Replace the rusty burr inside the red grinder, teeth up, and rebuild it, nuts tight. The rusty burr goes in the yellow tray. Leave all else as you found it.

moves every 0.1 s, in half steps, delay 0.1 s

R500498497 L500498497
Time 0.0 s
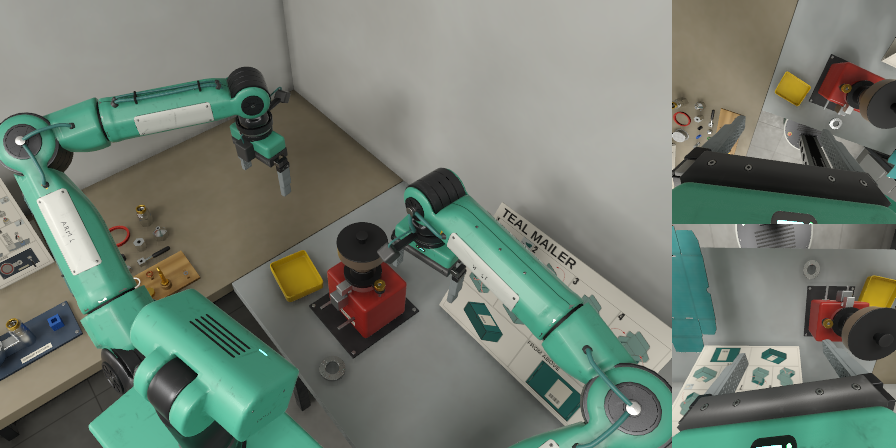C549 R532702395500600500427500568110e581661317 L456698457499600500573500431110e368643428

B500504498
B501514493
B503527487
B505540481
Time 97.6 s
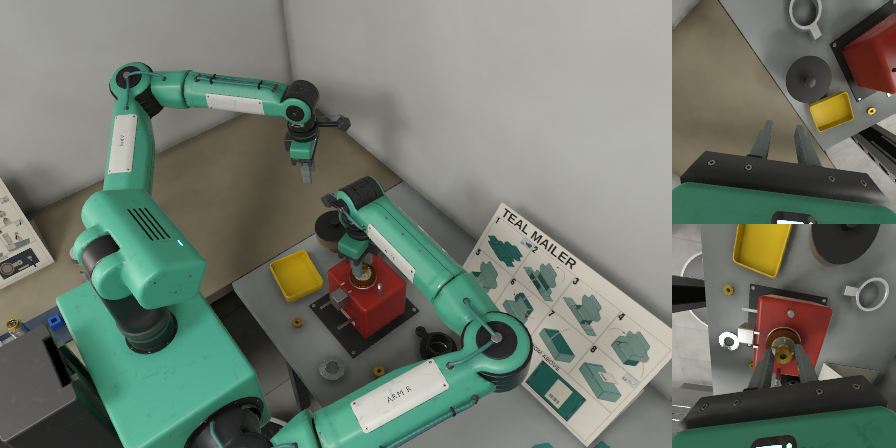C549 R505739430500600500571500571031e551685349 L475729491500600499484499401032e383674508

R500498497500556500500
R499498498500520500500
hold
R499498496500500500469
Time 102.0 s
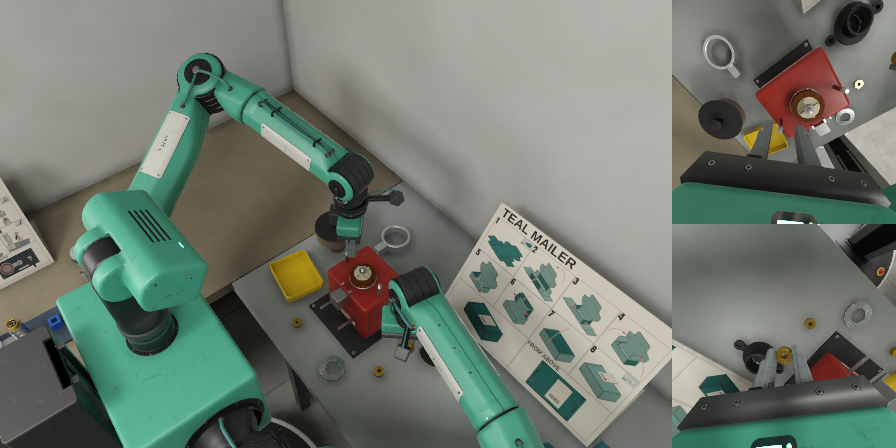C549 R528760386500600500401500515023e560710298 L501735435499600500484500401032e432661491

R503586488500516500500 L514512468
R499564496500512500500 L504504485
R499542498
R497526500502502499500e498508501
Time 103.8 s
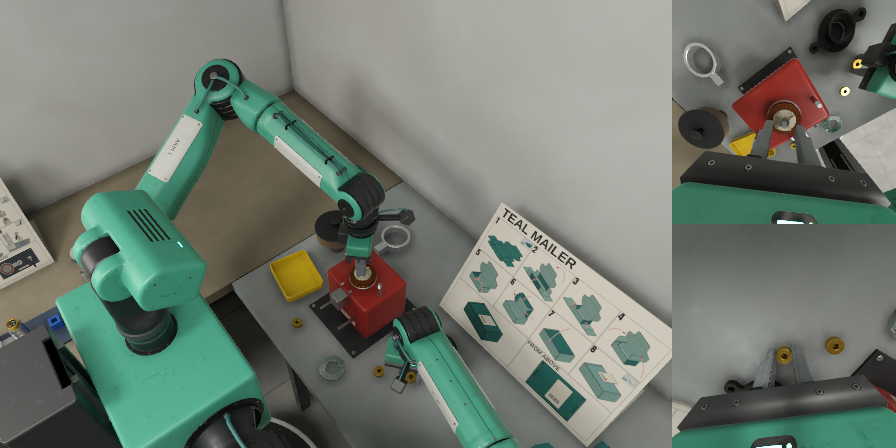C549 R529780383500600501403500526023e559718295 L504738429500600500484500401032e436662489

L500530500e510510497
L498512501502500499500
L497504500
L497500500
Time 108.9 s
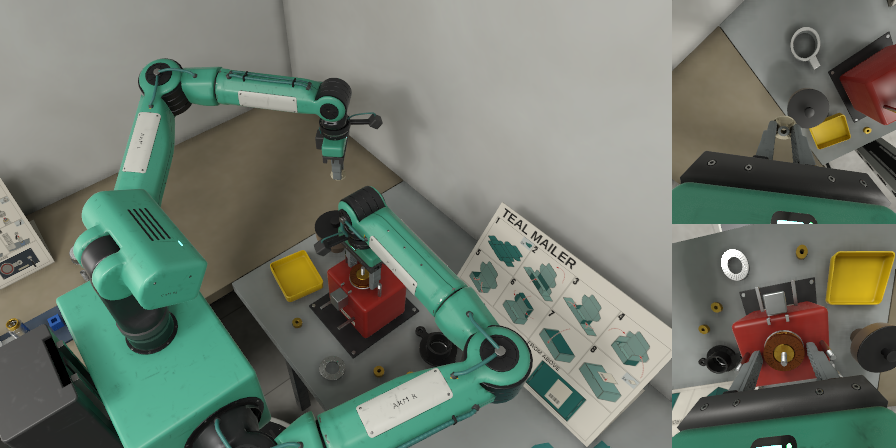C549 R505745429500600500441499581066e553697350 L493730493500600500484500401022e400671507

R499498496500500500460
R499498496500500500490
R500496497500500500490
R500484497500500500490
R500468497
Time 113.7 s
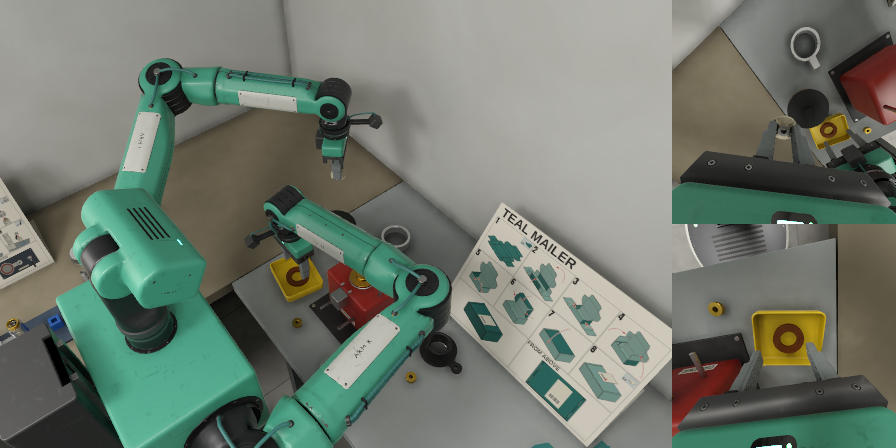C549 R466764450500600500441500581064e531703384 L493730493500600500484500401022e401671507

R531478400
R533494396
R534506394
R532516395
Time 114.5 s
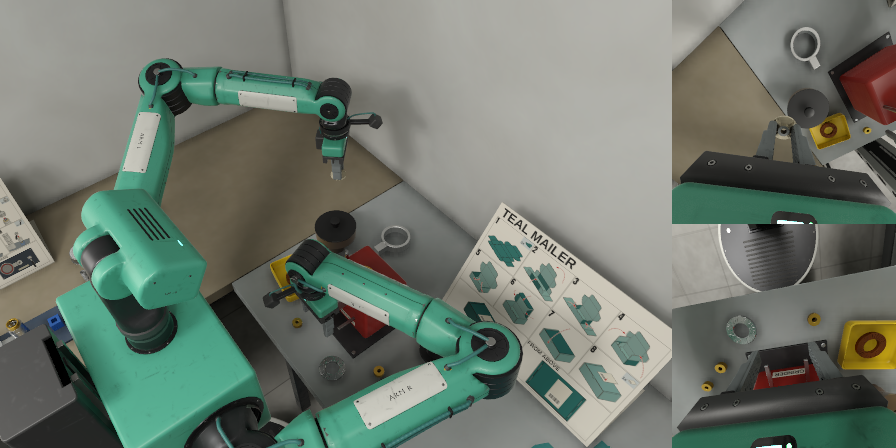C549 R481764406501600501441500581070e555703347 L493730493500600500484500401022e401671507

R525542419498500501500
R517538445
R509530471
R502516489
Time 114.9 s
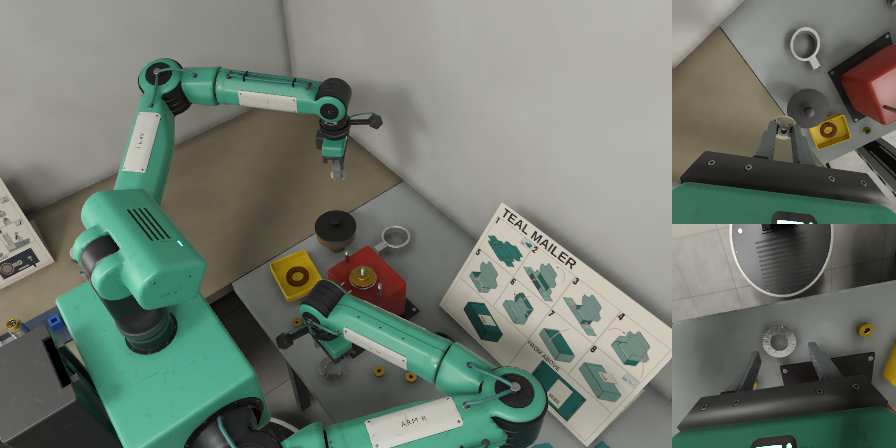C549 R486773392500600500441500581070e558708334 L493729492500600500484500401022e401671507

hold
hold
hold
hold
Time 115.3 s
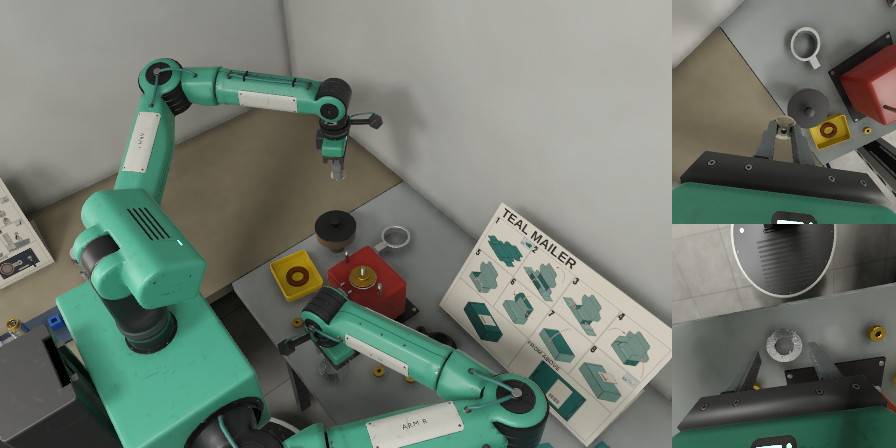C549 R486774391500600500441500581070e558708334 L493730493500600500484500401022e401671507

hold
R499500498
R497500500
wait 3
R502520499
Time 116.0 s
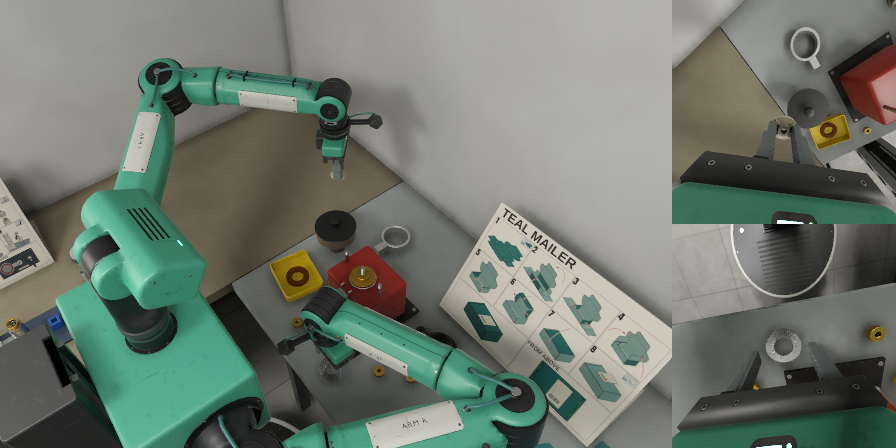C549 R486774391500600500441500581070e558708335 L493730493500600500484500401022e401671507

R502538499
R502532499
R500514500
hold
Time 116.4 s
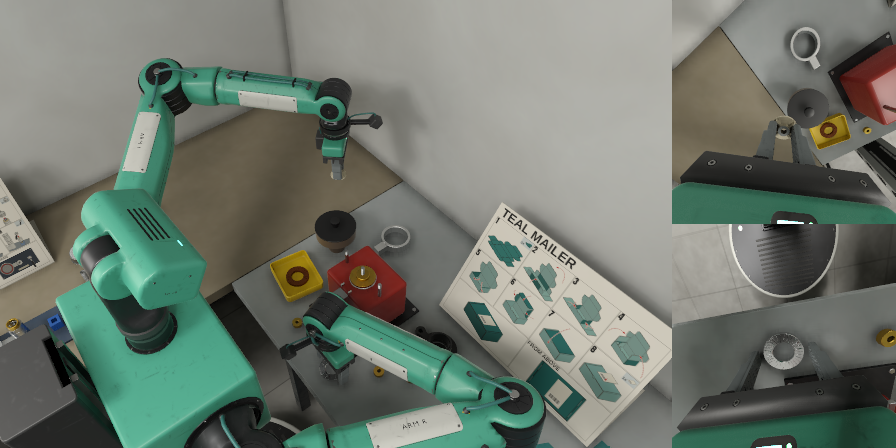C549 R487780392500600500441500581070e558712334 L493730493500600500484500401022e401671507

hold
R500498497500502500460
R500498497500502500460
R499500498500500500460
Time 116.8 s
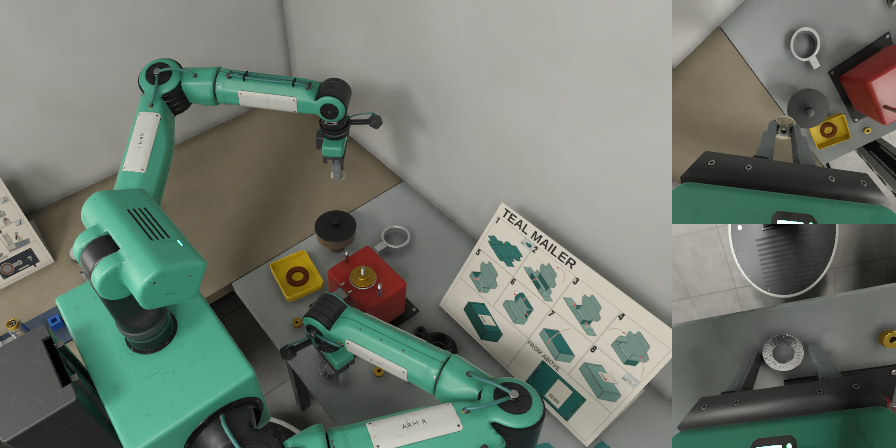C549 R487780392500600500442500581058e558712334 L493729493500600500484500401022e401671507

R499500498500500500490
R499496498500500500490
R499484498500498500490
R499468498
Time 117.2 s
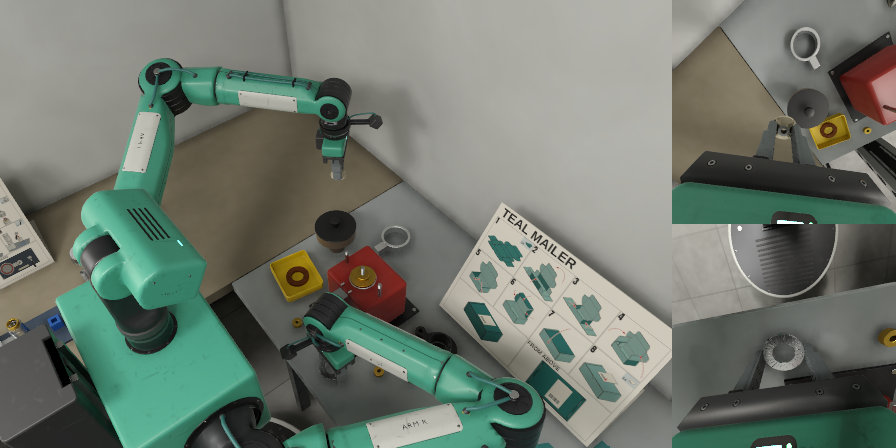C549 R487780392500600500442500581056e558712334 L493730493500600500484500401022e401671507

R500442500500496500500
R504418505500492500500e500442497 Le504502499
R507404512500490500500
R511400522500490500500
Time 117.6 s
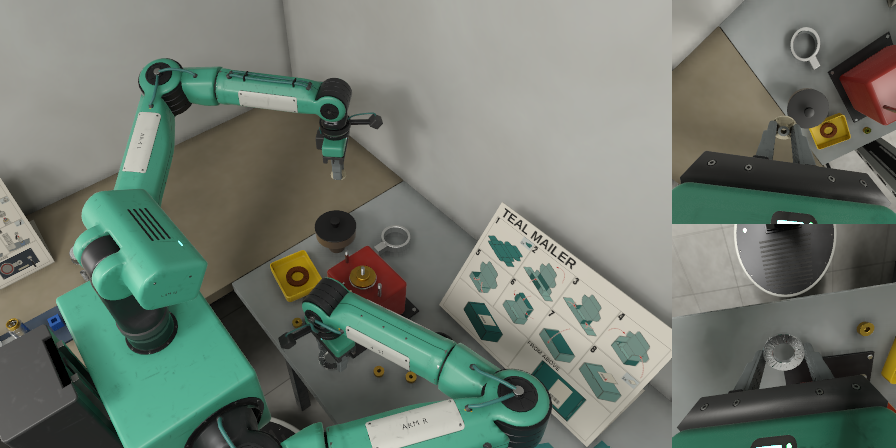C549 R487763393500600500437500578056e558701334 L493730493500600500484500401022e401671507

R516402533500490500500
R521408542500488500500
R526416553500488500500
R532424561500490500500e488462521
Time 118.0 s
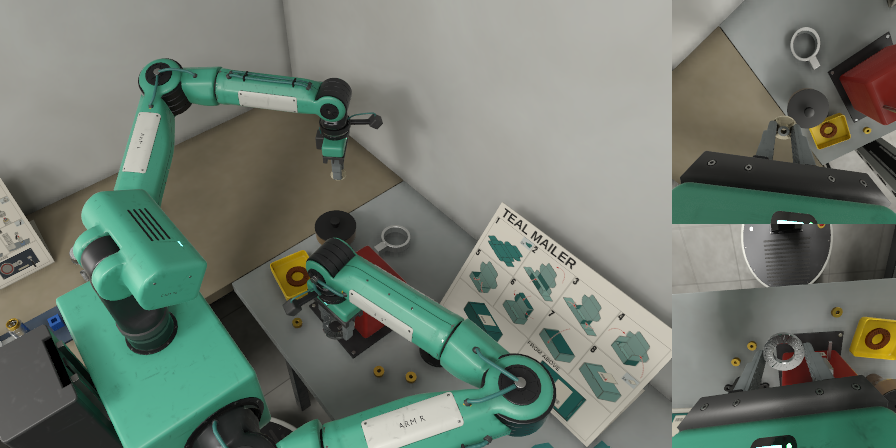C549 R491745401500600500432500573056e557692335 L493729493500600500484500401022e401671507

R538438572502490499500e487472529
R541450579502490499500e486482538
R542470584502490499500e486494542
R542490581502490499500e486504545
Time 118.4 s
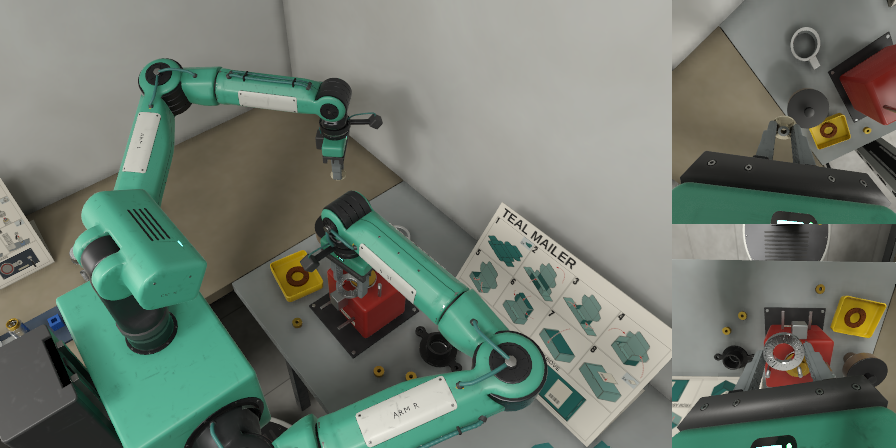C549 R499733417500600500426500568056e554686341 L493729493500600500484500401022e401671507

R532516561502492499500e490516537
R522534536502494499500e495522524
R508536514
R501530502
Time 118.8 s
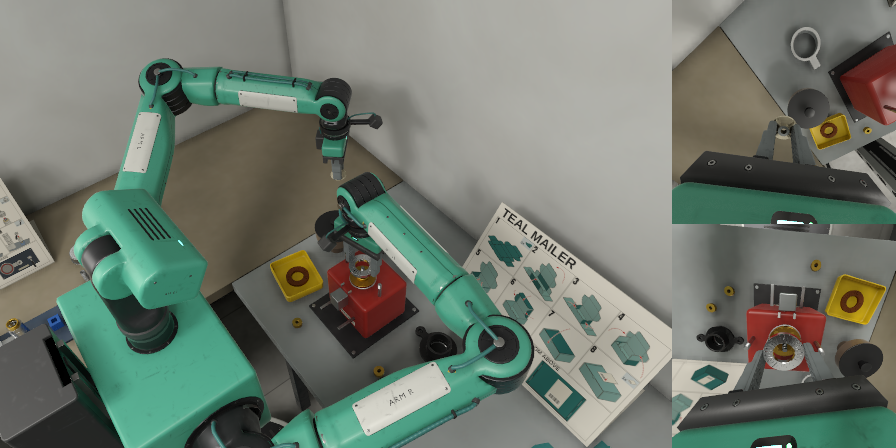C549 R506738430500600500423500563056e552689349 L493730493500600500484500401022e400671507

R499518496
hold
hold
hold
R499504498
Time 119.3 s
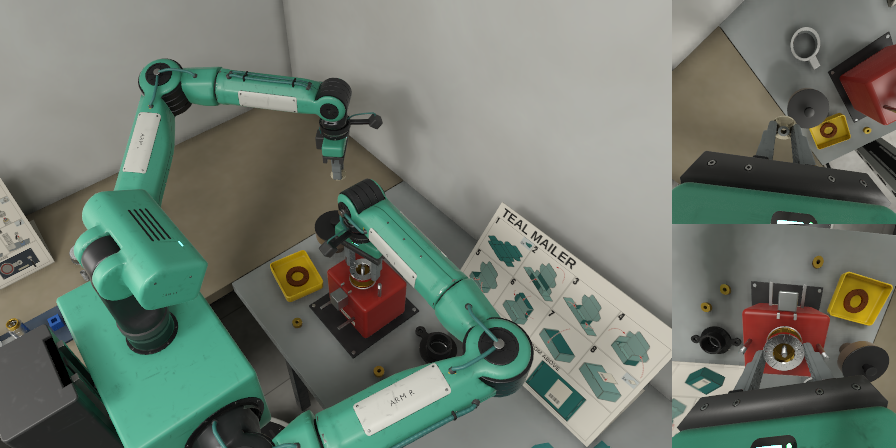C549 R506741429500600500423500563056e552690349 L493730493500600500484500401022e400671507

R499510498
R499516498
R498520497
R499516496
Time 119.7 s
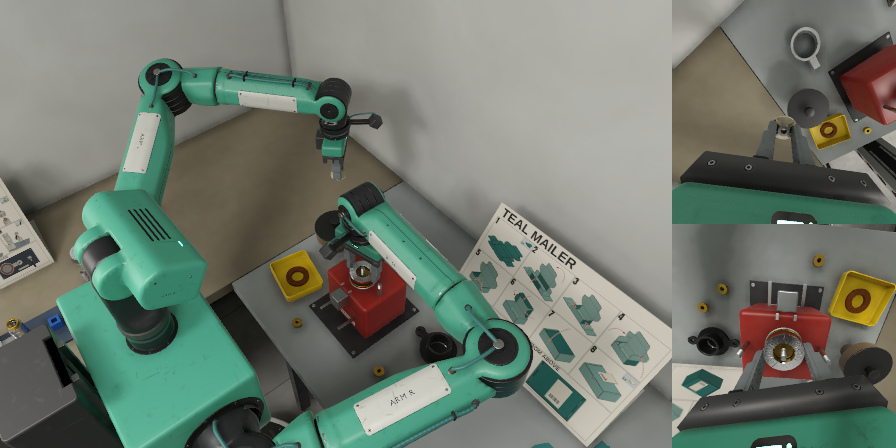C549 R505744430500600500423500563056e552692349 L493730493500600500484500401022e400671507

R499510496
hold
hold
R500502497500500500510
hold
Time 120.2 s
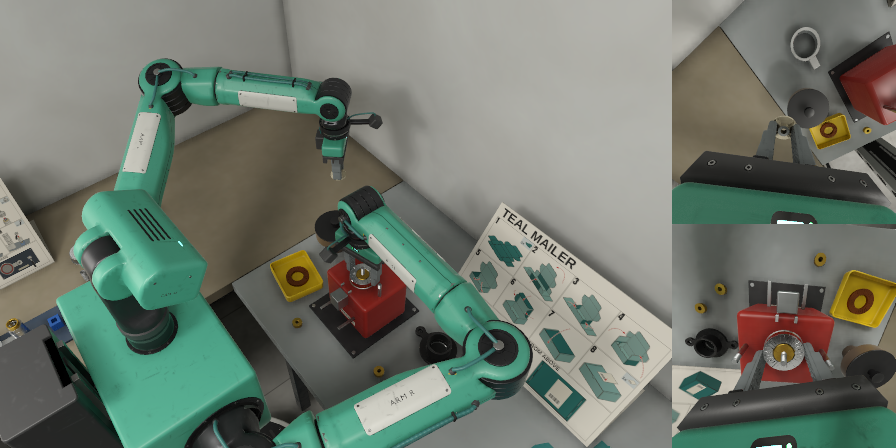C549 R505745430500600500423500563056e553693350 L493730493500600500484500401022e400671507

hold
hold
R498496497 L499496496
R498486497 L501498487
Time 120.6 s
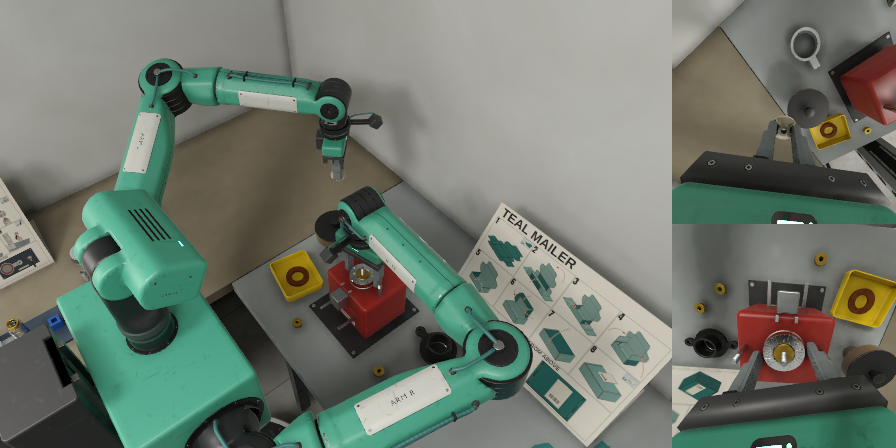C549 R505746430500600500423500563066e553693350 L493729493500600500484500401022e400671507

R500470497 L503500473
R502450496500498500500 L507502452e520488493
R503436490500496500500 L511502435
R512442472500494500500 L515502415
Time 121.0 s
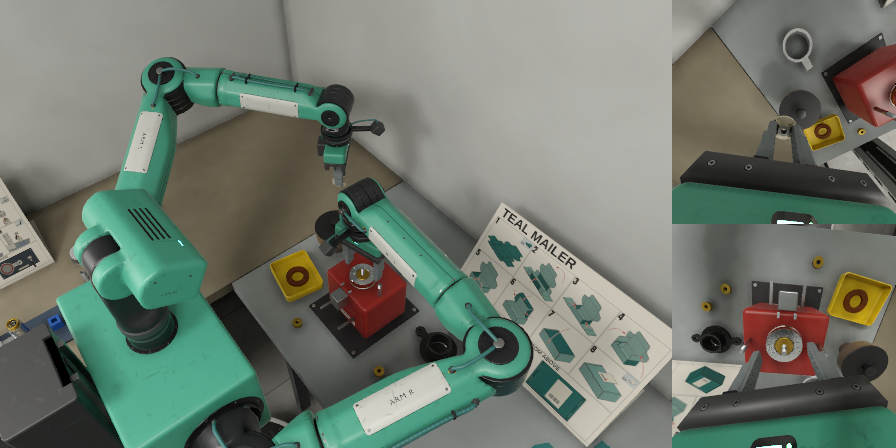C549 R506736429500600500422500562066e552688349 L494730484500600500484500401022e404669505

R522458449500490500500 L517504401
R534482428500486500500 L519506394e555484480
R543502414500484500469 L520504391e558480475
R544520411498484501500 L518504393e560482471
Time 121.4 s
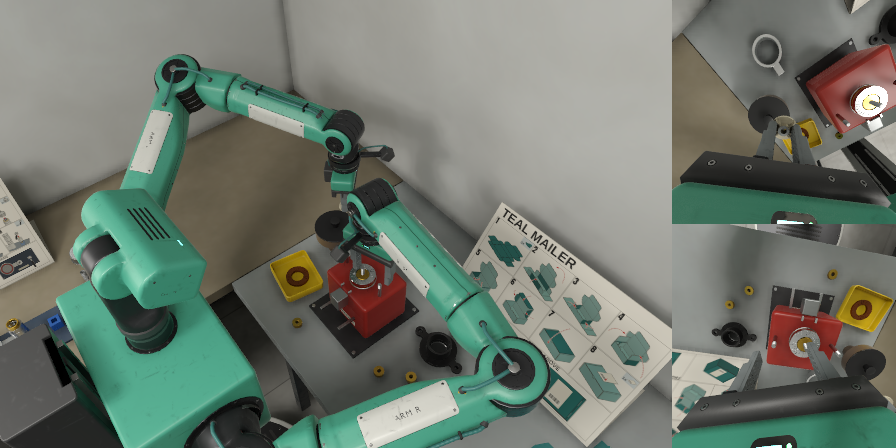C549 R513732415500600500416500554052e557688334 L498732462500600501484501401022e415665501

R541532413498486501500 L518504395e562486469
R538544420500486500500 L515506399e564488465
R536554424500484500500 L515508399e564488463
R532564429500484500500 L514512411e560492463
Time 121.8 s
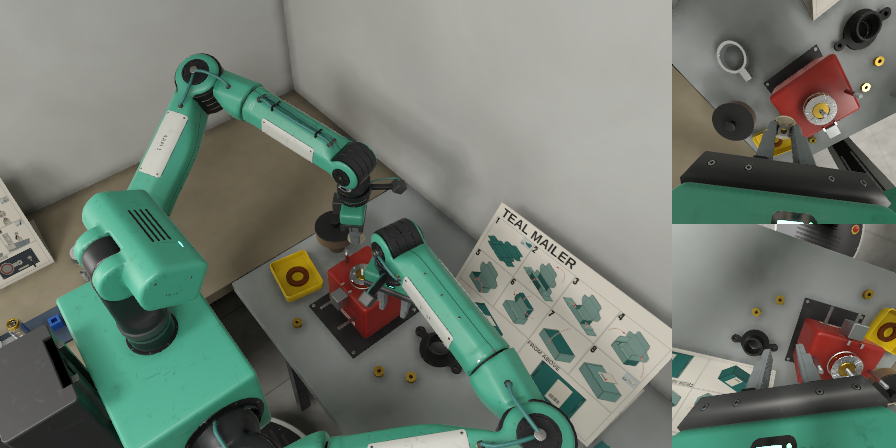C549 R522741398500600500410500544035e560695314 L502733440500600501484501401022e428662493

R530568436500484500500 L511514427e550496471
R524578445500484500500 L507514452e536502481
R520584456499484498500 L502512476e520506490
R512586472499486498500 L498508491
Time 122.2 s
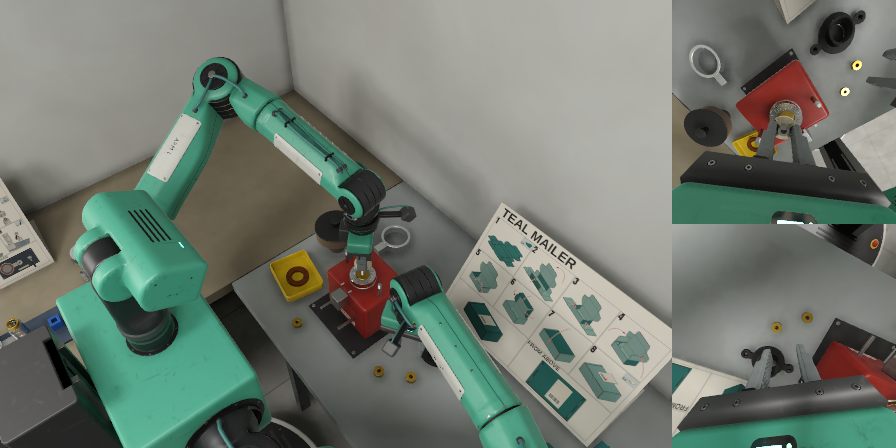C549 R528758386500600500406500533035e560705298 L505737429500600501484501401022e436661488

R505580484500488500500
R501560492500492500500
R499538496500496500500
R497516500
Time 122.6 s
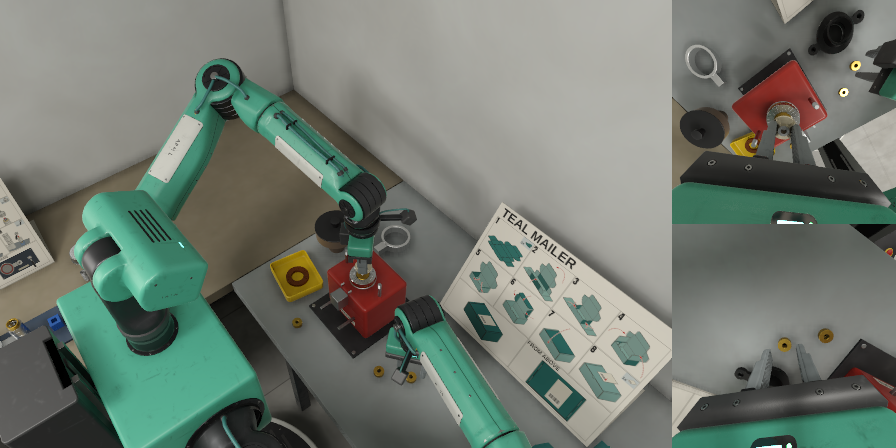C549 R529772383500600500404500527035e559712295 L505737429500600500484500401022e437661488

hold
hold
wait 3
R497498502 L495498504
hold
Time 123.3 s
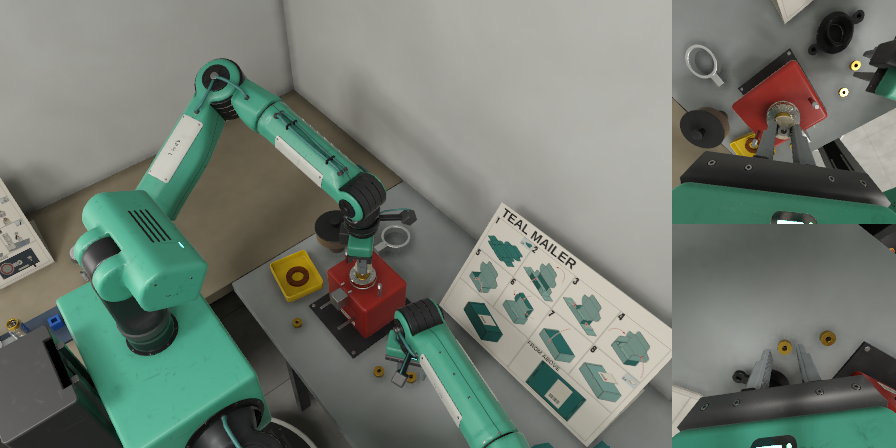C549 R529773383500600500404500527035e559712296 L505737429500600500484500401022e436661488

hold
L497500500
hold
hold
R498518501499498498500e502500506 L497500500
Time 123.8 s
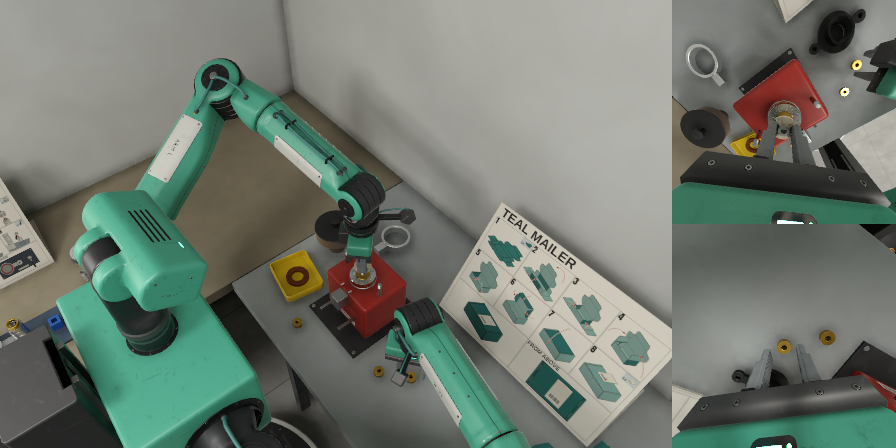C549 R529773383500600500404500527035e559712296 L504737429500600500484500401022e436661489

R498540504 L497502500499502498500
R500536503 L497512500
R498518501 L497520500
L497524500
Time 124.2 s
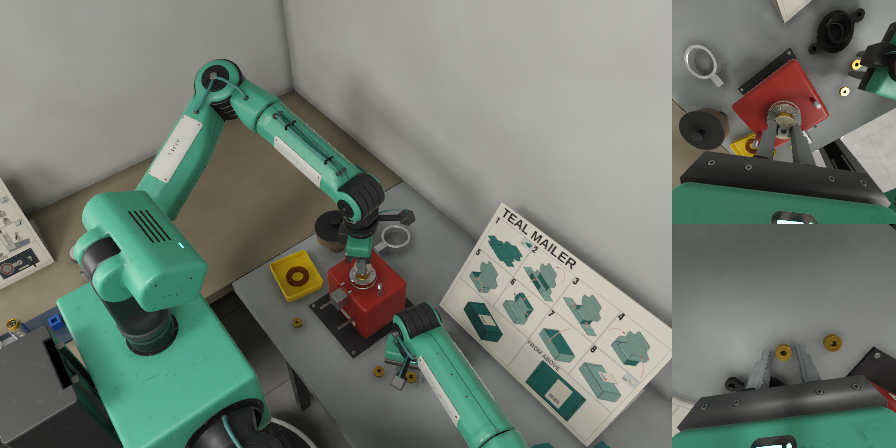C549 R529779384500600499403500526035e559714297 L504738429500600500483500401022e436662489

L497522500
L497518500
L497512500
L497506500
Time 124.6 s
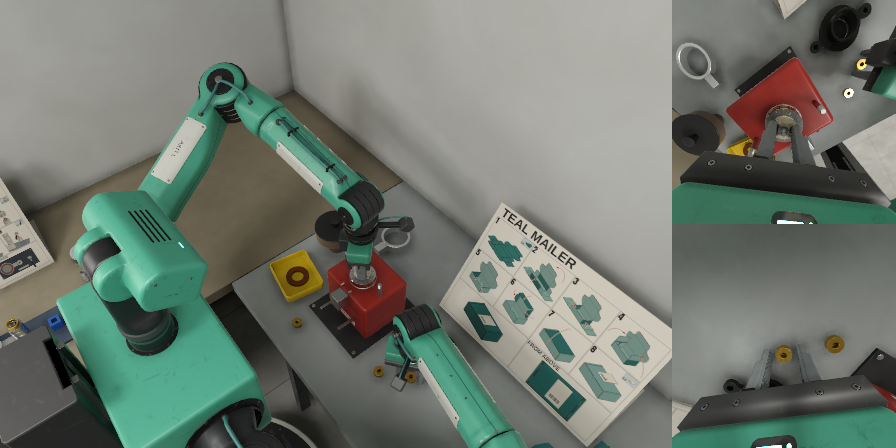C549 R529780384500600500404500526035e559714297 L504743429500600500483500401022e438665490

hold
hold
hold
R498498501500500500465 L497504500501500502510
hold
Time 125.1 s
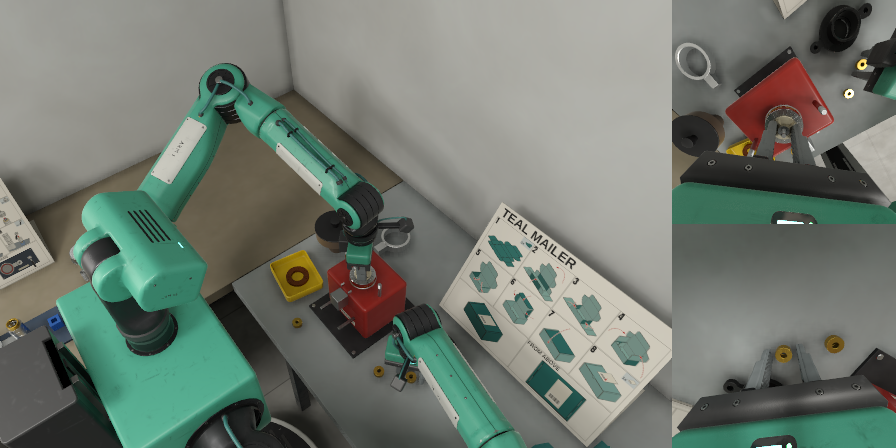C549 R529780384500600500404500526035e559714297 L504744429501600500483500401022e438665490

hold
hold
hold
L497492500
L497476500500498500500e496488498
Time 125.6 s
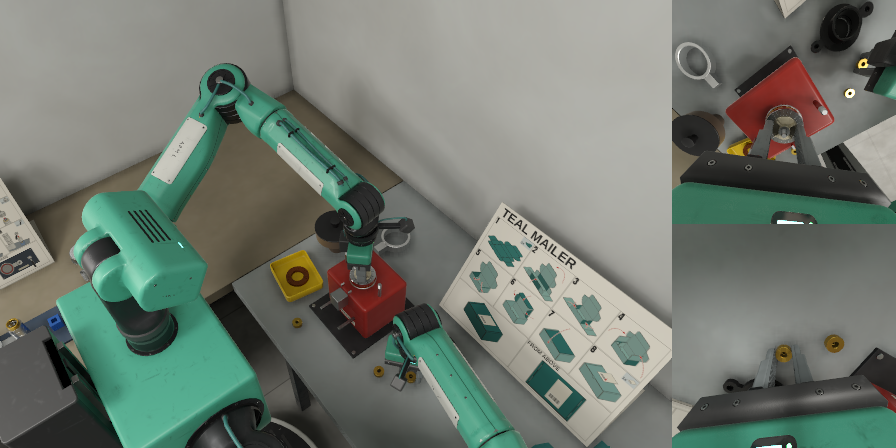C549 R529780384500600500404500526023e559714297 L504744429500600500483500401031e438665490

L500454503499490498500e489476495
L500438507499482498500e484472495
R497488500 L509444526500474500500e482478499
R497472500 L518462544500468500500e485490503
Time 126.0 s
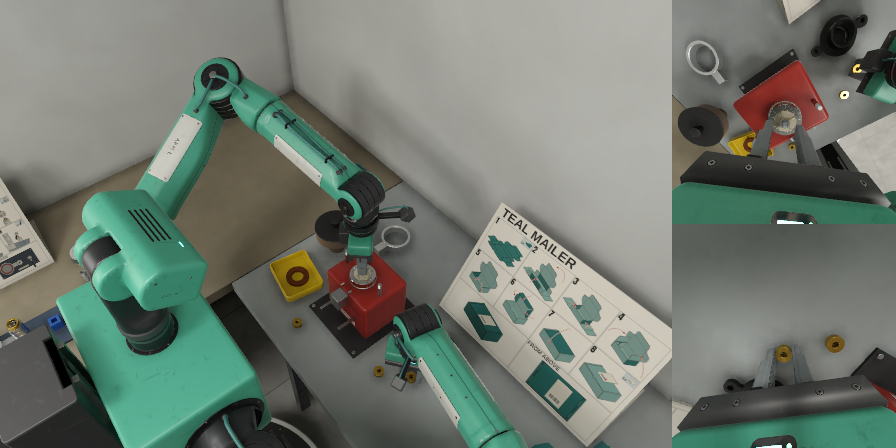C549 R529780384500600500404500526023e559714297 L505735430501600500490500400032e435660489

R498448504500496500500 L524486557500464500500e490502507
R494426509500494500500 L526508563500464500540e494510509
R489410515500494500500 L525522561500464500540
R483404525500492500500 L524528559500464500540
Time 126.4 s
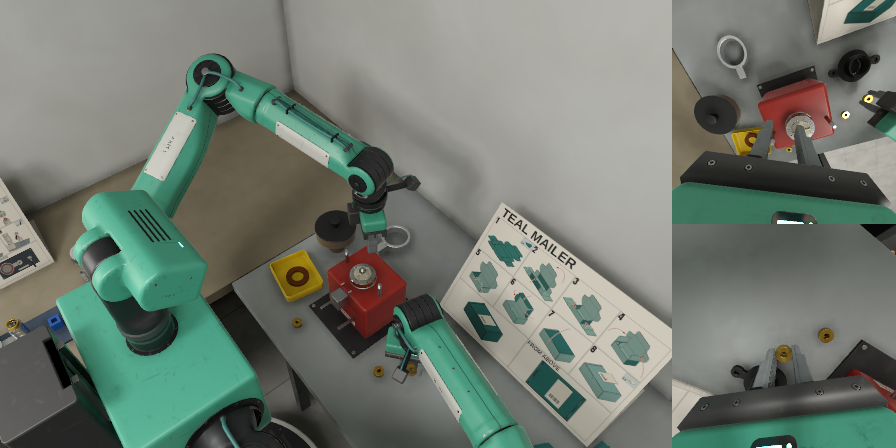C549 R529769385500600500403500524023e560709298 L510732441500600500516500401033e432659490

R479404535500492500500 L524532557500464500535
R474412546500492500500 L523534555500464500500
R469420555500492500500 L522538553500464497500e511520505
R465428563499492498500 L522540553500464497500e511516502
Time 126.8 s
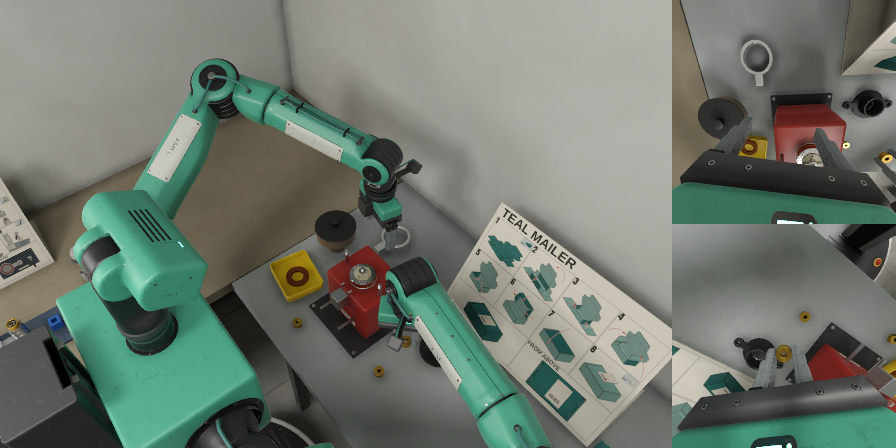C549 R524747394500600500402500517023e560698311 L516740455500600499545500411090e433665492

R460436571500492500500 L522542551500462500500e515524504
R456448579500492500500 L521544549500464500500e518530504
R454462583500492500500 L520548547502464499500e517530503
R451472585500492500500 L520548545502464499500e518530501
